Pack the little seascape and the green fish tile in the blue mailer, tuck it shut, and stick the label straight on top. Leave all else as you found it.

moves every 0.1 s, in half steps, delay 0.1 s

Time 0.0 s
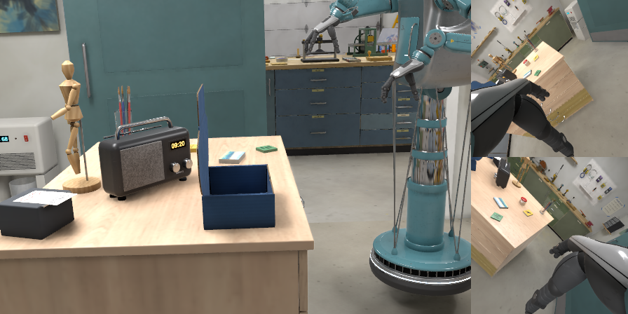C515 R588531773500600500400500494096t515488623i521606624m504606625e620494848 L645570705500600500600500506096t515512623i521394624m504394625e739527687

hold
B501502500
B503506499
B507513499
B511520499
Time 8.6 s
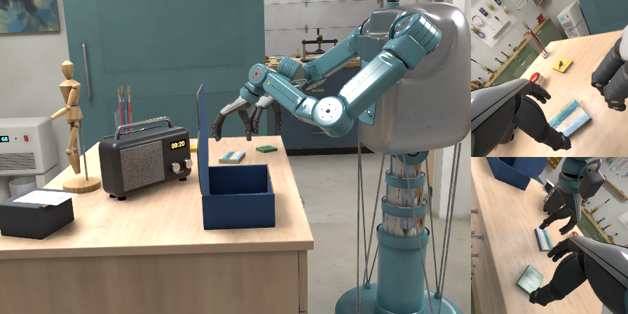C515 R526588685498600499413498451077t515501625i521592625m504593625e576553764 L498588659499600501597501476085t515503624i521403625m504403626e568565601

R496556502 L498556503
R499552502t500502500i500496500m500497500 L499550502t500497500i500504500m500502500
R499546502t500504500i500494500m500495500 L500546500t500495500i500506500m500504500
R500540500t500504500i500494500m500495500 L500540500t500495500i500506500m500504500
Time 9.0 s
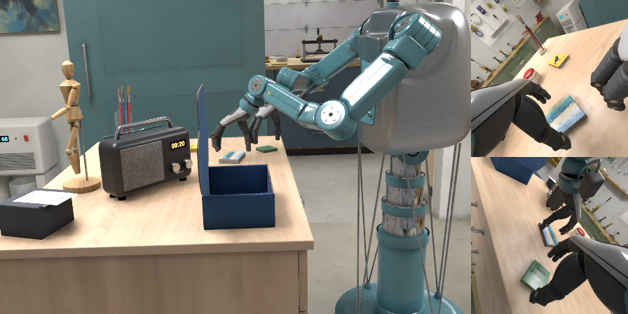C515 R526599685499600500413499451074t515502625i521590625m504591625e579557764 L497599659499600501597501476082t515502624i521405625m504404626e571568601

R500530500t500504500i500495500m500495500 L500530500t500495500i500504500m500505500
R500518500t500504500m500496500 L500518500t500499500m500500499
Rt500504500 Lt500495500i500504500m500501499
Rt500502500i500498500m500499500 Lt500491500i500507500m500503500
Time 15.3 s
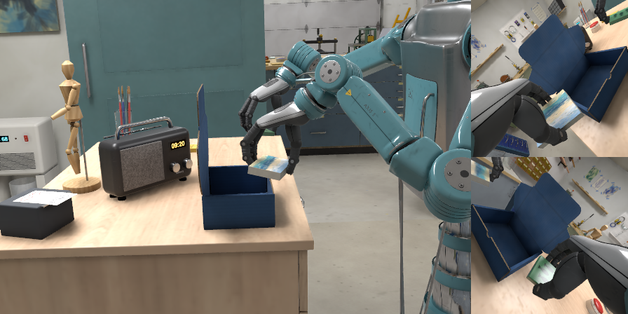C515 R517567585484599495408483465051t516512625i521577625m504578625e580542659 L518568500484599506593517467060t515492624i521417626m504417625e587564441

hold
hold
hold
hold
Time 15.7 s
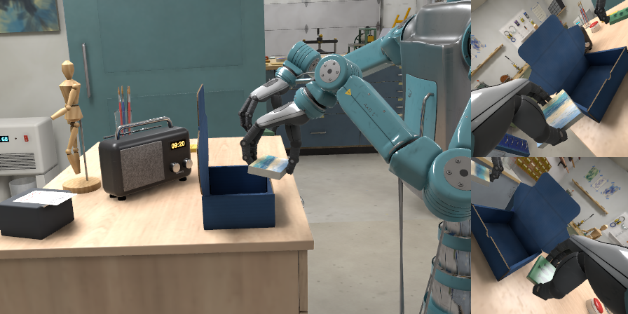C515 R517567585484599494408483465051t516512625i521577625m504578625e580542660 L518568500484599506593517467060t515492624i521417626m504417625e587564442

R498500503501502498500 L487506528500492497500
R494502505501504498500 L473512555499484492500
R490504507500506497500 L459518581498476489500
R487506511501506496500 L451522596498472489500
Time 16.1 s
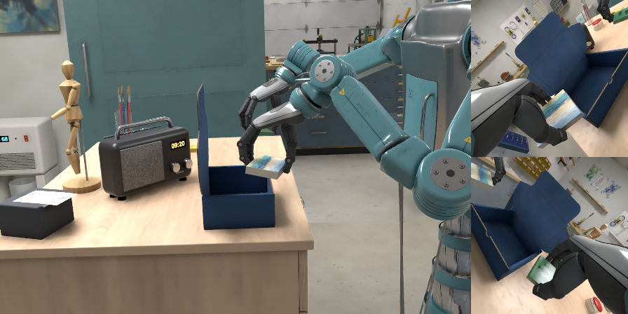C515 R516568586484599495407484467051t516512625i521577625m504578625e580542659 L515569507488599504596513474060t515492624i521417626m504417625e579565453

R487504511502508494500 L451522603497468488500
R486504512502508494500 L453528599497470488500e442478606
R483506513502510494500t500513499 L459550581500476490500e456472565
R482506514502510494500 L468578556500482493500e480482532
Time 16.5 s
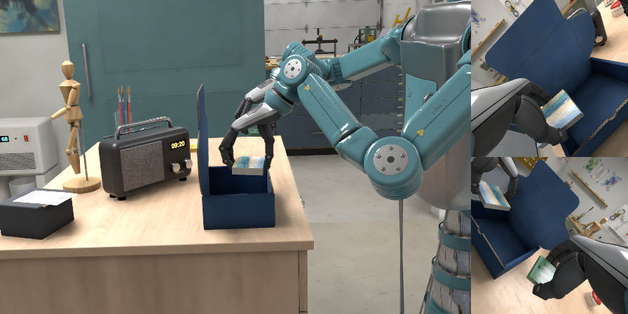C515 R514569588488599497405488472051t516512625i521577625m504578625e578542658 L505575528496600500600504494060t515492624i521417626m504417625e567561473

R485506511502510494500 L479596526e505508513
R486504510501508496500 L490598510e520524502
R487506511501508496500 L497582500
R489504509501506496500 L498560496
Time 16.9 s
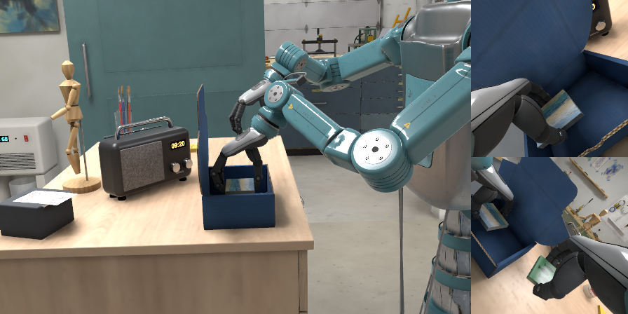C515 R510570591492600498403492479051t515512625i521577625m504578625e577542656 L502594533499600500600501500060t515492624i521417626m504417625e569564475

R493502507501506496500 L500544497
R494502505 L501536498t499490500i500505500m500504500
L501522498t500497500i500502500m500501500
Lt500501500i500499500m500499500
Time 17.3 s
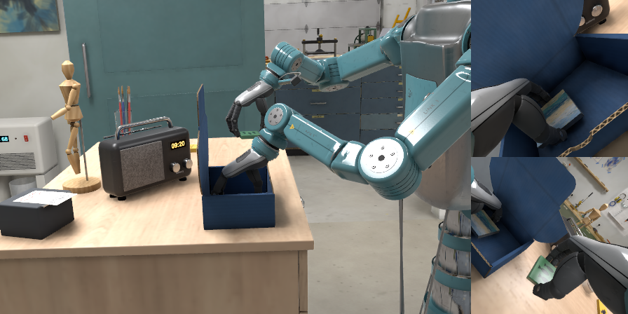C515 R509571592495600499402495482051t515512625i521577625m504578625e576542656 L502603533499600500600501500061t515492624i521417626m504417625e571566475

Lt500501500i500499500m500499500
Lt500502500i500498500m500498500
Lt500502500i500497500m500498500
Lt500505500i500494500m500494500
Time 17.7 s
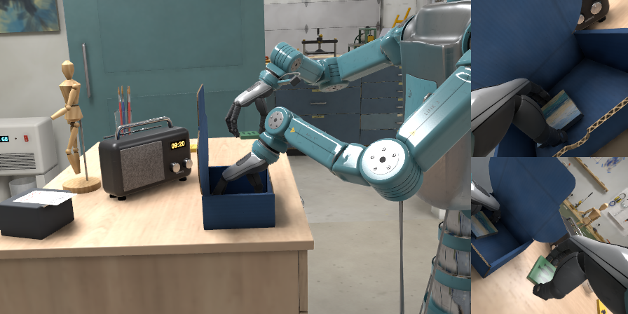C515 R509571592495600499402495482051t515512625i521577625m504578625e576542656 L501603533499600500600501500065t515495624i521415626m504414625e571566475

Lt500503500
Li500496500
hold
L500496500
L502472501
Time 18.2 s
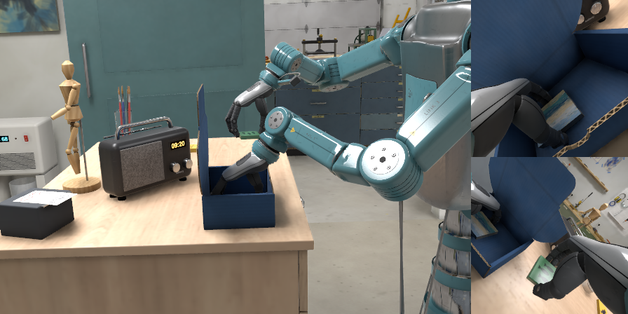C515 R509571592495600499402495482051t515512625i521577625m504578625e576542656 L501603533499600500600501500074t515498624i521409626m504409625e571566475

L502442501
L504412501
Rt499513499 L506398499t500497500i500501500m500503500
L504394491508500499500t500492500i500507500m500508500e474466489
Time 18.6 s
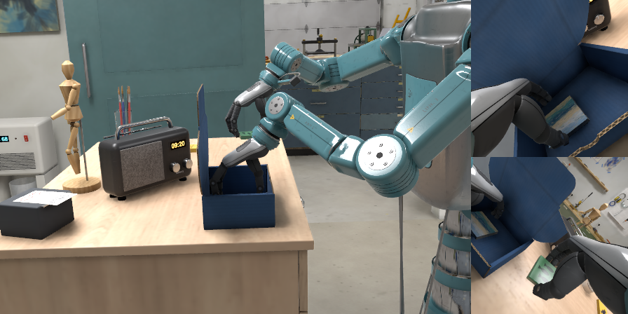C515 R509571592495600499402495482051t515512625i521577625m504578625e576542656 L502589533498600500600502500074t515498624i521409626m504409625e567562475

L503402478517502497500t500488500i500511500m500512500
L501420464527506497500t500488500i500510500m500512500
R499500494500502500500 L501438457535508496500t500489500i500511500m500512500
R495502472501504498500 L501446454538508495500t500490500i500512500m500507500
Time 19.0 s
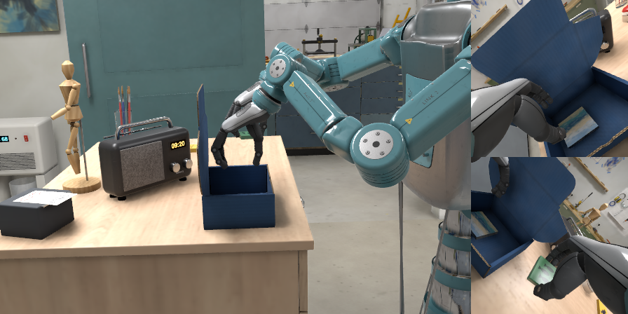C515 R509571592495600499402495482051t514512625i521577625m504578625e576542656 L503571528500599515600500497050t515486624i521420626m504422626e566559468

R490506441501508498500 L499448453538508495500t500492500i500506500m500505500
R484510412501512498500t502513499 L498448454538508495500t500497500i500505500m500504500
R481512396500516497500 L498450454538508495500t500497500
R481514388501516496500 L495452455538508495500t500497499i500505499m500502499
